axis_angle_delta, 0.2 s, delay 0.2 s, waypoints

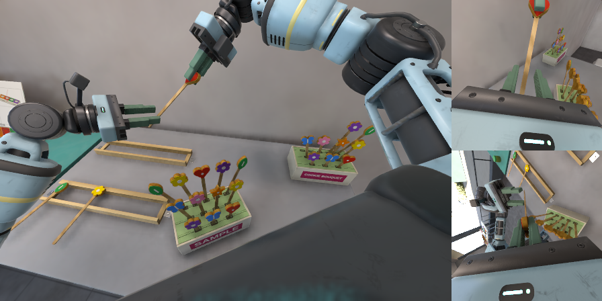R 524 -105 425, -12 70 -70, 28 -65 -70, 9. L 529 13 341, 21 -95 -24, -95 -15 -27, 32. Base. Head -21 43. Camera 97 -30 575, 68 -26 -69, -36 -93 0

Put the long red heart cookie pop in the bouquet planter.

right position: -0.7 -7.4 -3.4; rotation: -0.74 -0.20 0.65 10.8; gripper: 0.9
left position: -0.9 5.9 -2.7; rotation: 0.46 0.55 0.69 9.0
base: 0.0 -0.1 0.0
